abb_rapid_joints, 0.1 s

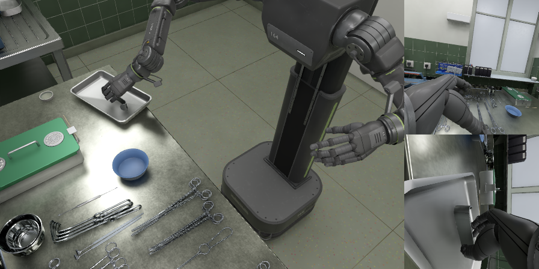R joints 74 53 -98 95 20 -59 39, 611 -329 25, 23 -60 -76, 94 34 1, 24, tips 13 21 104, 18 58 105, 3 57 105, -10 58 102, -23 60 92. L joints -21 47 56 132 92 -62 39, 396 349 288, 41 -72 -56, -91 -29 -29, 81, tips 13 10 103, 18 -89 104, 3 -89 105, -11 -90 102, -24 -88 86. Torso joints 776. Camera 868 561 823, -38 -53 -76, -81 59 0
T_ROB_R: MoveAbsJ [73.8,52.8,-98.4,94.9,19.6,-58.6,38.5], vmax, fine, tool0;
T_ROB_R: g_MoveTo 24.3;
T_ROB_R: Set_thumb [13.0,20.8,104.4];
T_ROB_R: Set_index [18.2,58.0,105.5];
T_ROB_R: Set_middle [3.4,57.4,105.2];
T_ROB_R: Set_ring [-10.5,58.0,102.0];
T_ROB_R: Set_little [-22.8,59.7,91.9];
T_ROB_L: MoveAbsJ [-20.5,47.3,55.7,132.2,92.1,-62.5,39.0], vmax, fine, tool0;
T_ROB_L: g_MoveTo 80.6;
T_ROB_L: Set_thumb [12.6,10.3,103.3];
T_ROB_L: Set_index [17.8,-89.0,104.3];
T_ROB_L: Set_middle [3.3,-89.5,105.3];
T_ROB_L: Set_ring [-10.6,-90.1,102.1];
T_ROB_L: Set_little [-23.6,-87.9,85.8];
Set_torso [776.2];

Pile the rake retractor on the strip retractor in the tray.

T_ROB_R: MoveAbsJ [75.3,53.7,-97.8,96.6,21.3,-59.8,36.9], vmax, fine, tool0;
T_ROB_R: g_MoveTo 24.2;
T_ROB_R: Set_thumb [13.0,20.9,104.4];
T_ROB_R: Set_index [17.2,58.0,105.5];
T_ROB_R: Set_middle [3.4,57.7,105.6];
T_ROB_R: Set_ring [-10.1,58.3,102.2];
T_ROB_R: Set_little [-22.6,60.1,91.8];
